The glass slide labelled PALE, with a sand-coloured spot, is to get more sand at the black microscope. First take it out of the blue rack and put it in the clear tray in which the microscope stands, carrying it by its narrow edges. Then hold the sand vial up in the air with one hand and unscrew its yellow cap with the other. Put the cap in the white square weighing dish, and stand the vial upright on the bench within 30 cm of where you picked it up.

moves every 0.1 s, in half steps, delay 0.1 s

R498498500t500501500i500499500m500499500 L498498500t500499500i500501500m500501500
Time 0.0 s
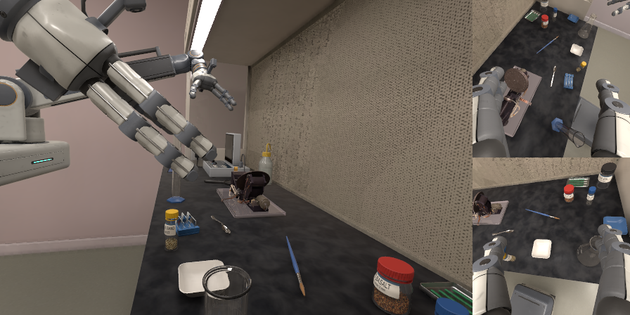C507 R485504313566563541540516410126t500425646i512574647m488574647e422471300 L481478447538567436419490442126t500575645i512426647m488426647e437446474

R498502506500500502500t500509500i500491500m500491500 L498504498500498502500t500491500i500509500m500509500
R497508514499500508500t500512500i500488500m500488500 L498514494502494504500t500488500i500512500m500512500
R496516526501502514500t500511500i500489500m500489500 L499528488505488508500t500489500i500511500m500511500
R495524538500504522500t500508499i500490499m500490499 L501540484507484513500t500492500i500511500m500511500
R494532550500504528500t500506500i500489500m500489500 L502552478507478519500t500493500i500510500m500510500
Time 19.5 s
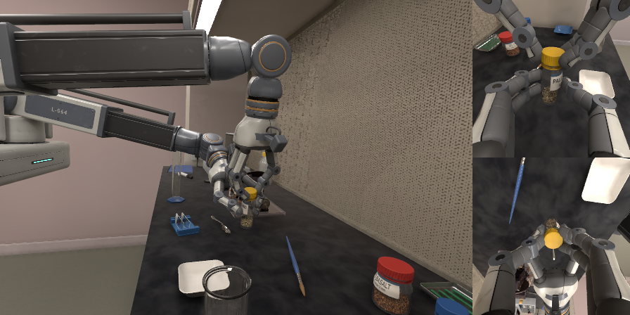C507 R511531362495598520409505458016t500484645i512517646m488516646e488473349 L509542368541544420410507457022t500519645i512480646m488480646e458510418

R498498500503466492500
R498496502503448488500
R496496502503434486500
R496496502503414480500
R496496502504398478500i500476489 Lm500520493
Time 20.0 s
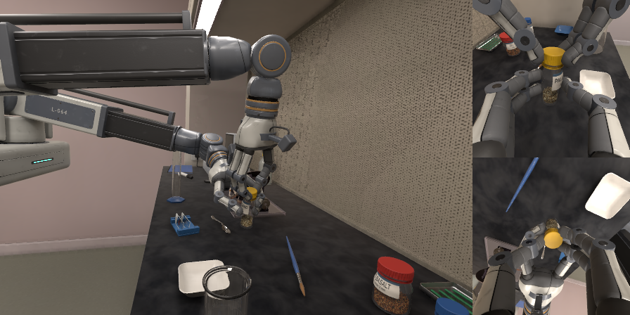C507 R511531363496598521424510436015t500484645i512517646m488515646e487473349 L509542368542544420410507457022t500520645i512481646m488481646e458510418

R496496500504390476500 Li500519493m500518494
R498494500506388474500i500475488m500484493
R498494500506386474500i500472487m500489495
R498494500506386474500m500493498 L496498500500502498500
R500494500504386474500i500467485m500497500
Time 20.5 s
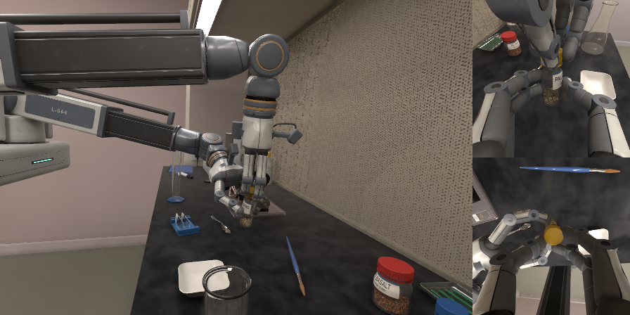C507 R509530363496598521513521403010t500486644i512522647m488506642e486473349 L509541368542544421411506456022t500520646i512480646m488481645e458510417

R500494500506386474500t500523488m500501502
R500494500506386474500t500521489i500468486m500493496 L492500495t500471485i500523492
R502494502506386474500m500492495
R500494504506386476500t500513492i500486495m500489494 Lt500476488i500527490m500524490
R498492504506388476500t500513493m500489495
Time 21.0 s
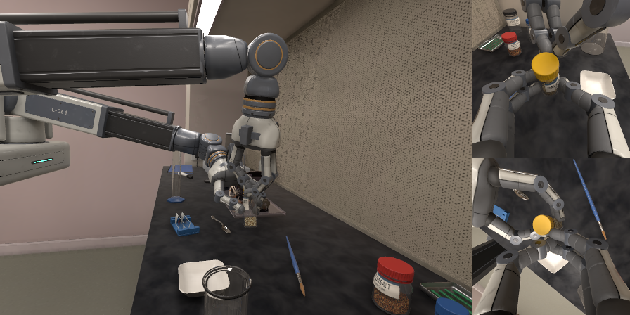C507 R509531362496598520590512459000t500499639i512505642m488503642e486473348 L509541369543543420411507456021t500516644i512477646m488479647e458510418

R496492504506392476500t500511495i500489496m500491497
R496494504503428484500t500507497i500490496m500493498
R496494504502468494500t500505498i500492497m500494498 L500500496i500524492
Rt500506497i500490496m500493497
Rt500507497m500492497 Li500522493m500521491
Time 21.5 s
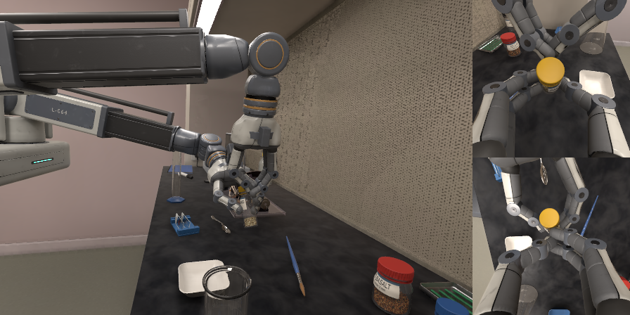C507 R510530361496598520596498528000t500500640i512506644m488504643e487473348 L509541369542543420410507456021t500518645i512480645m488481647e457510418

R498496500500500500500t500502499i500494498m500496499 L498496500500500500500
Rt500496502i500499500m500502501
Rt500493503i500501501m500504502
R496498504
L500498498
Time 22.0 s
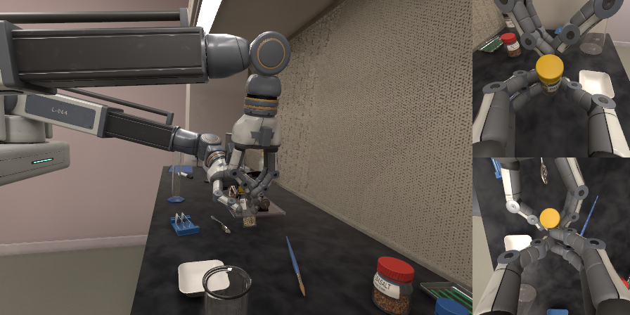C507 R510530361496598520596498529000t500496642i512506645m488506645e487472348 L508541369543542420410507456021t500518645i512479645m488481647e457510418

Rt500501500i500499500m500499500
Rt500512494i500491496m500490496
Rt500522487i500483491m500482491
R496498502i500483491
Rt500512494i500487494m500489495
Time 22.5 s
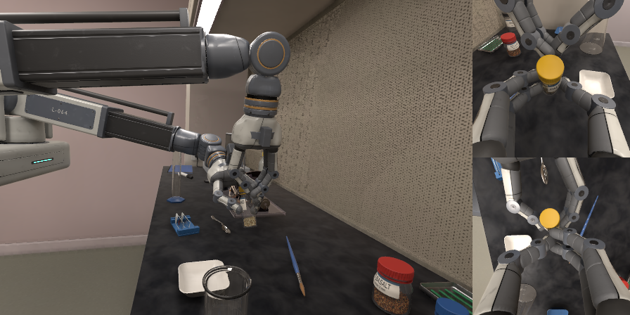C507 R510530361496598520596498529000t500499641i512505645m488504644e487473348 L508541369542542420410507456021t500518645i512479645m488481647e457510418

R496496500t500505497i500492496m500495497
Rt500489502i500506500m500508501
Rt500477504i500518502m500519503
Rt500476504i500519502m500520503
Rt500480503i500521502m500517502
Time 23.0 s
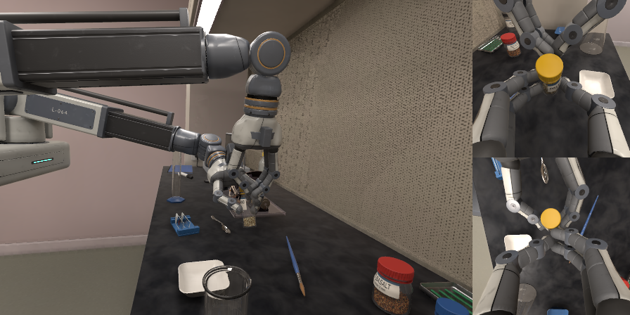C507 R510530360496598520596498529002t500491643i512510645m488510645e487473348 L508541369543542420410507456021t500518645i512479646m488481647e457510418

Rt500490501i500516501
Ri500506500
Rt500499500i500499500
R498498506498500498500i500496500m500500499
R495496512496500496500
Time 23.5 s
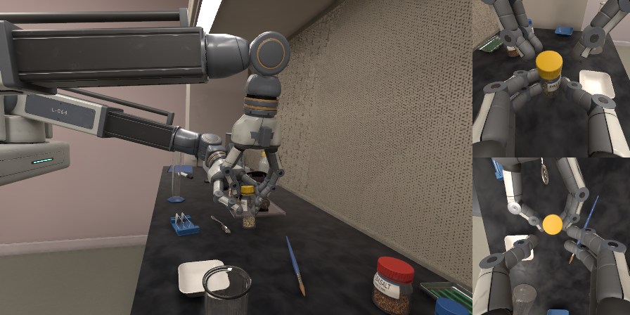C507 R510530361496598520596498529039t500472645i512530647m488527647e487473348 L509541369542543420410507456021t500518645i512479646m488481646e458510418

R491496517494502496500
R491494519492502493500
R491494519492502493500
R490494521492500493500
R491496519494500494500
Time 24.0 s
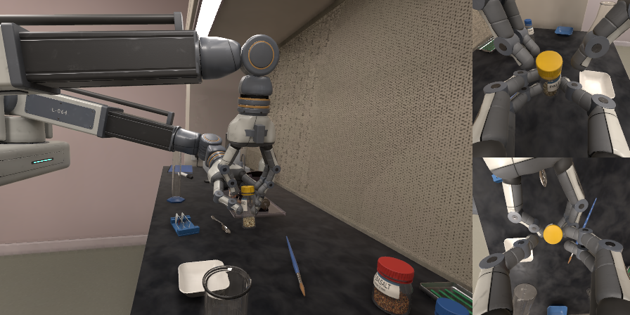C507 R509530365500599515596496528037t500472645i512526647m488526646e483472353 L509541369542543420410507456021t500518645i512479646m488481646e458510418

R493496516494500494500
R495496510
hold
hold
hold
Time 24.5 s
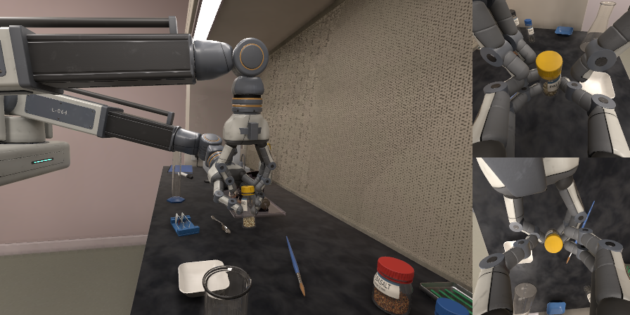C507 R508530368504599512596493528037t500472645i512526647m488526646e480471358 L509541369542543420410507456021t500518645i512479646m488481646e458510418

hold
hold
R496496500
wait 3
R500496498494500500500 Lt500477489i500521493m500520492
R500498494488502499500 Lt500480491i500518494m500517493
R500498494486502501500t500504499i500497499m500498500 Lt500483493i500516495m500515494
R500498494488500501500t500502500i500498500 Lt500485494i500514496m500514495
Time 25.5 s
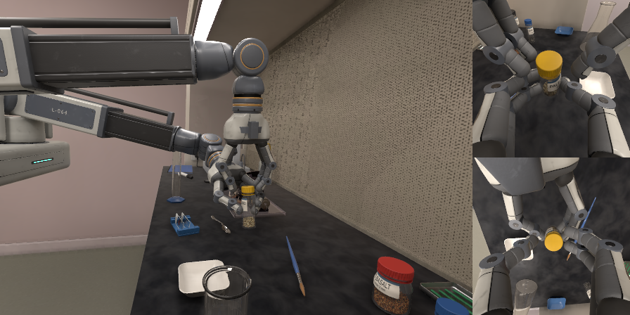C507 R508530367504600507596495527037t500472645i512526647m488526646e480471359 L509541369542543420410507456021t500518645i512479646m488481646e458510418

Rt500504499i500496499m500497499 Lt500486495m500512496
Rt500499500i500501500m500501500 Lt500487495i500513496
Rt500499500i500501500m500500501 Lm500511496
Rt500503501i500496501m500497501 Lt500488495i500512496m500510496
Ri500496501 Lt500488496
Ri500495500m500495500 Li500511497m500509497
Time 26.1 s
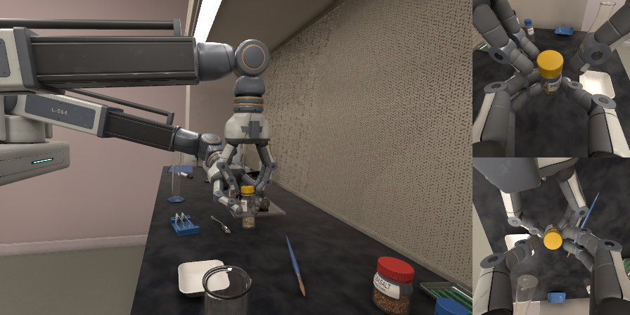C507 R508530366503600503596496528032t500475645i512524646m488524647e481471361 L509541369542543420410507456022t500519645i512479647m488481646e458510418

Rt500505500i500494500m500495500
Rt500505500i500494500m500495500
Rt500505500i500494500m500494500 Lt500488496
Rt500501500i500499500m500499500 Li500510497
Rt500505498i500496498m500496498
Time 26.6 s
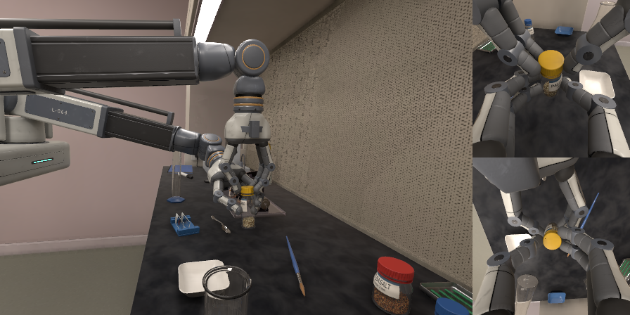C507 R508530366503600503596496528020t500480646i512517647m488519647e481471361 L509541369542543420410507456022t500520646i512479647m488481646e458510418

Rt500510496i500493497m500493497
Rt500513495i500491496m500490496
hold
Rm500490497
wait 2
R498496496504500500500
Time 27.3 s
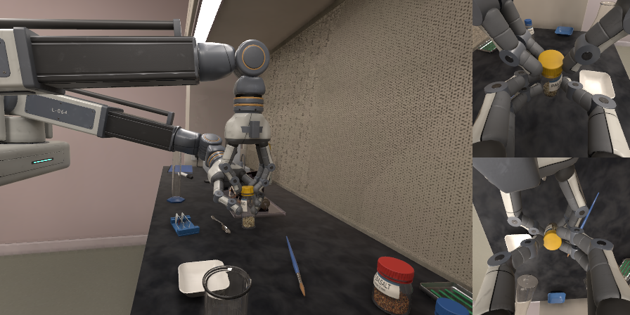C507 R508530366503600503596496528017t500482645i512515646m488518647e481471361 L509541369542543420410507456022t500520646i512479647m488481646e458510418

R501496492508500503500
R505496488514500507500
R505496486515498509500
R505496484517500509500
R503496486516500507500 Lm500508498
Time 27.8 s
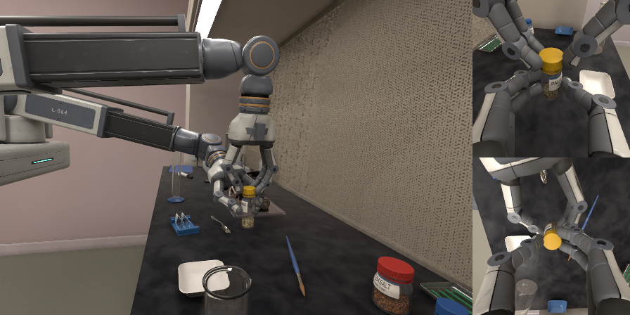C507 R509530364498599512596498528017t500482645i512515646m488518647e484471356 L509541368542543420410507456023t500520646i512479647m488481646e458510418

R503498488512500505500
R503498490510500505500
hold
hold
hold
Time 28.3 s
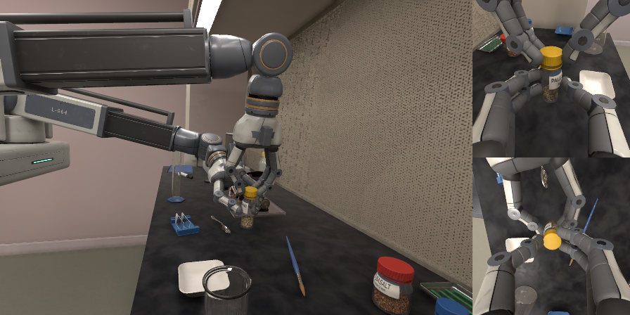C507 R510530363494598521596500528017t500482645i512515646m488518647e488472349 L509541368542543420410507456023t500520646i512479647m488481646e458510418

Rt500511496i500494498m500492497 Lt500489496i500509496m500506498
Rt500508497i500495499m500493498 Lt500491497i500508497m500504499
Rt500507497i500497499m500495498 Lt500493498i500506498m500503500
Rt500505498i500497499 Lt500494498m500502500
Rm500496499 Lt500495498i500505498m500502500
Rt500504499i500498500 Lt500496499m500501500
Rm500497499 Li500504498
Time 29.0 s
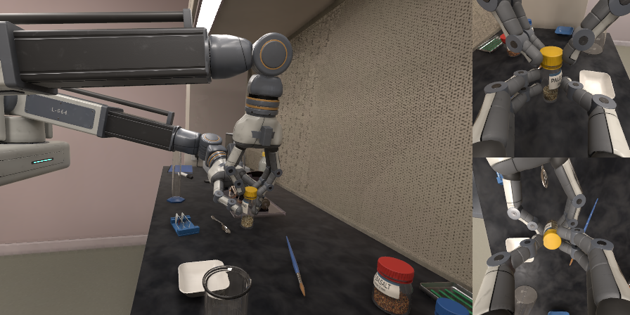C507 R510530363494598521596500528019t500481645i512516646m488518647e488472349 L509541368542543420410507456024t500520646i512478647m488480646e458510418

Rt500504499 Lt500496499
Rt500504499 Lt500496499i500504499
Rt500507498i500496499m500495498 Lt500492498i500507498m500504500
R498496502t500511496i500493497m500492497 Lt500486495i500512496m500508498
R498496502500490498500t500513495i500491497m500490497 Lt500482492i500516494m500512496
R498496502500476494500m500490496
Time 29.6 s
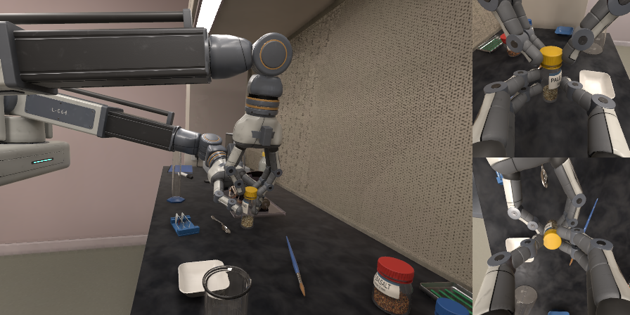C507 R510530363494598521596500528018t500482645i512515647m488518647e488472349 L509541369542543420410507456023t500519646i512478647m488480646e458510418

R496496500503458490500m500489496 Lt500483493
R496496498503442486500t500514495i500490497m500488496 Li500516495m500512497
R498496498503428484500t500516494i500488496m500488496
R498496498505416482500t500518493i500487495m500487495
R498496498505410480500
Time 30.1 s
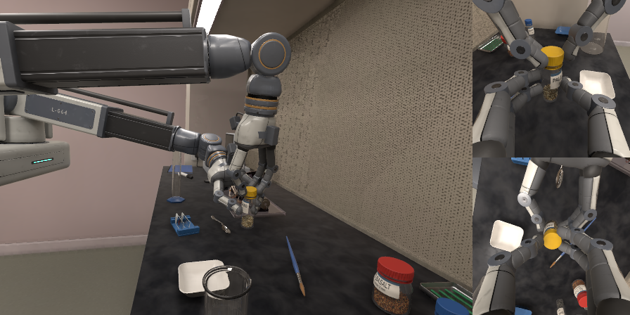C507 R510530363494598520573490568017t500482645i512516647m488517646e487472349 L509541369543543420411507456022t500520646i512480646m488482646e458510418

R498496498505406480500i500486495 Lt500481492m500510498
R498494500505406480500i500487495
R500494500505406480500 Li500516495
R500494502506406478500 Lt500496500i500514496m500504499
R500496504508406479500 Lt500500501i500506499m500499500
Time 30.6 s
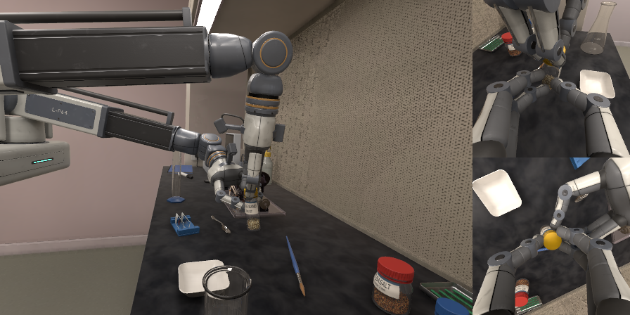C507 R510530361494598520499480598017t500482645i512515647m488517646e488472348 L509541369543543420411507456003t500507641i512484645m488491644e457510418

R498496506507408481500 Lt500505502i500502500m500495501
R497496508507412482500 Lm500495502
R497496508505418482500 Li500500501
R498496506505424484500 Lt500501501
R498494506505434486500
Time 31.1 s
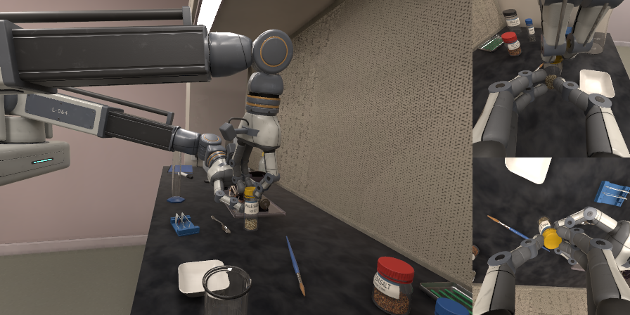C507 R510529361495598520435482574017t500483645i512515647m488518647e488472348 L509541369543543420411507456008t500511643i512485645m488487645e457510419

R498494506505446490500
R498494506504464494500
hold
hold
hold
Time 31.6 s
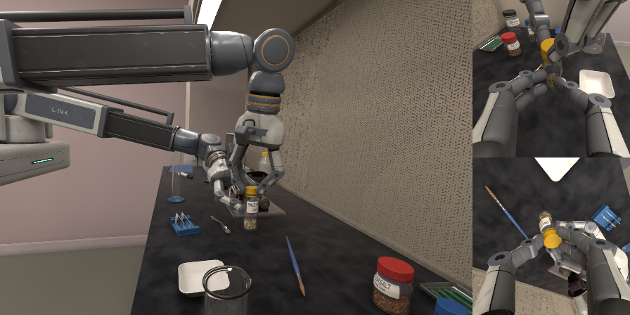C507 R511529361494598520410486542017t500483645i512515647m488518647e488471348 L509541369543543420410507456009t500512644i512486645m488487646e457510418

L498496500t500499500
L496494502t500503500i500498500m500497500
L496494502t500514501i500489501m500488501
Rt500516493m500485494 Lt500520501i500483501m500483501
Li500483501
Li500488500
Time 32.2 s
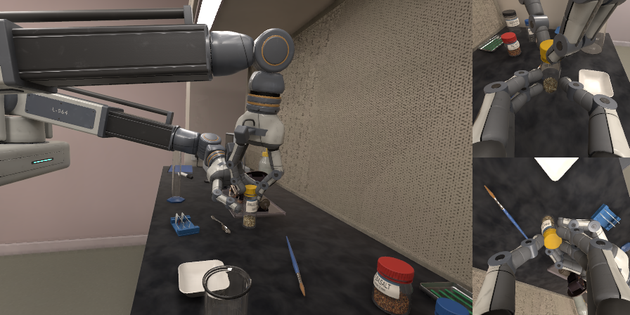C507 R511529361494598520410486542016t500483645i512515647m488518647e488471348 L508541370542543420410507456022t500520645i512480646m488480646e457510419

Li500496500
Li500501500
Lm500499500
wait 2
L502496496496500496500
L504496494493502491500t500497500i500503500m500503500
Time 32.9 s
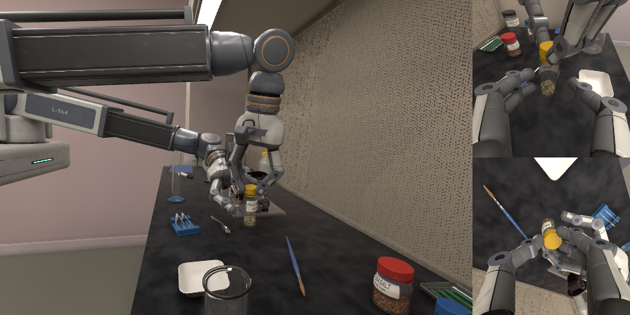C507 R510529362494598520410486542016t500483645i512515647m488518647e488471348 L508541369542542420410507456046t500532645i512469646m488469647e457510419

L505496492491502489500t500495499m500504499
L504494494491502489500t500497500m500503500
L502496496t500494499i500505499m500505499
Lt500501500i500500501m500500501
Lm500499500
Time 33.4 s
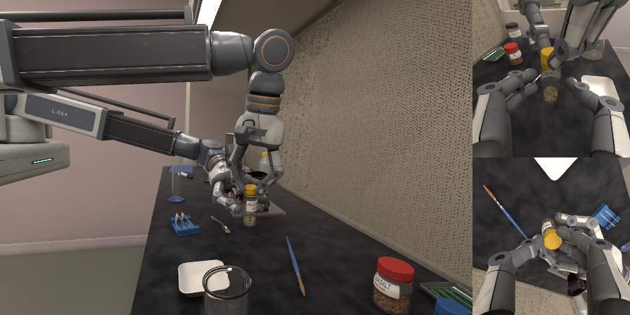C507 R510529362494598520410486542016t500483645i512515647m488518647e488471348 L510540368544534417410511457036t500527645i512473646m488474646e458514419

Lt500498501i500503501m500503501
Li500506500m500505500
Lm500505500
Lt500495500i500506499m500506499
Lt500495500i500506500m500505500
Lt500495500i500505500m500505500
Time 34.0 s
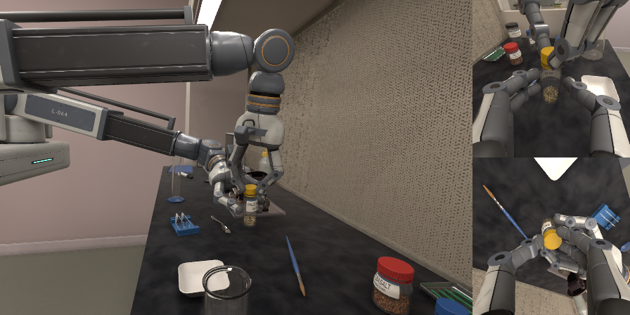C507 R510529362494598520410486542016t500483645i512515647m488518647e488471348 L510540368544534417410511457031t500525645i512477647m488477647e458514419

Lt500499500i500501500m500501500
Lt500489496i500508497m500508497
Lt500478490i500516493m500516493
Lt500472486i500522491m500521491
hold
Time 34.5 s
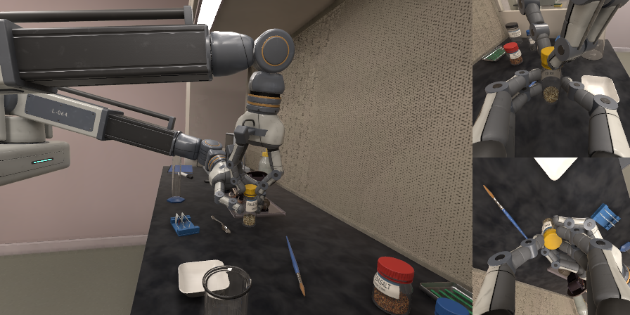C507 R510529362494598520410486542016t500483645i512515647m488518647e488471348 L510540368544534417410511457024t500521645i512480647m488481646e458514419

Lt500473487i500522491m500521491
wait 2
Rt500508497i500494498m500492497
Rt500501500i500499500m500499500
Rt500499500i500502500m500502500
Rt500498500i500503500m500503500 L498496500
Rt500497500i500504500m500504500
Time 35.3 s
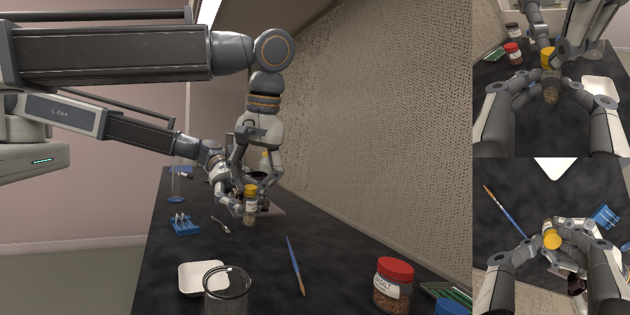C507 R510529362494598520410486542020t500481646i512517647m488519647e488471348 L510540368544534417410511457022t500520645i512481646m488481646e458514419

Rt500492500i500509500m500508500
Rt500493500i500510500
Ri500506500m500504500
hold
hold
R496494500497500492500m500499500
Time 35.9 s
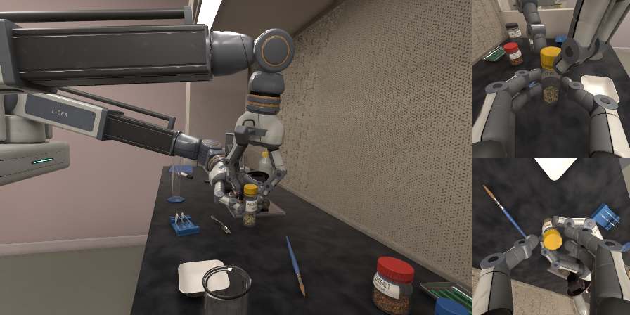C507 R510529362494598520410486542036t500473646i512526647m488527647e488471348 L510540368544534417410511457022t500520645i512481646m488481646e458514419

R494486504489502481500
R492484505487516481500
R494490504494540494500
R496496500502568506500
R498498498505594514500
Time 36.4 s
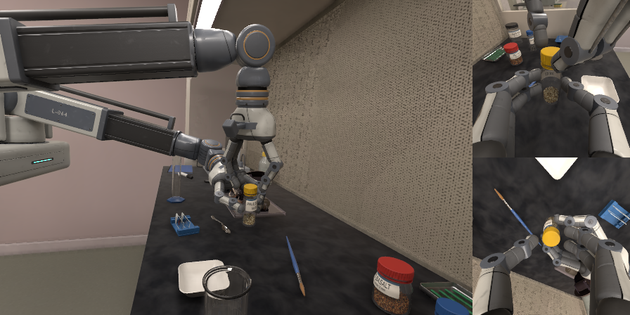C507 R510527362505599514415497553036t500473646i512526647m488526647e481469352 L510540368544534417410511457022t500520645i512481646m488481646e458514419

R498496500505610516500
R498498500507616517500
R498498502507618517500
R498498500507618517500
R498496500507616519500
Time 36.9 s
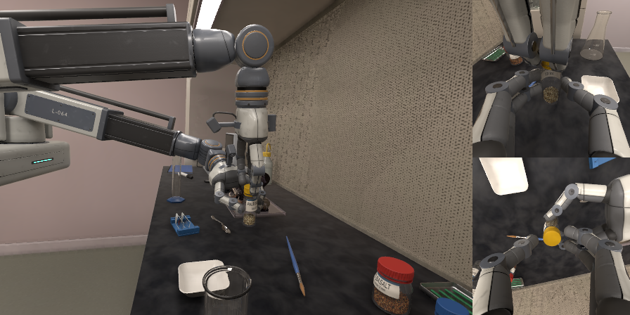C507 R510527362506599514492486599036t500473646i512526647m488526647e481469352 L510540368544534417410511457022t500520645i512481646m488481646e458514419

R496496500507616519500
R496496500507616517500
R498498500507618517500
R498496500507618517500
R498498500507618517500
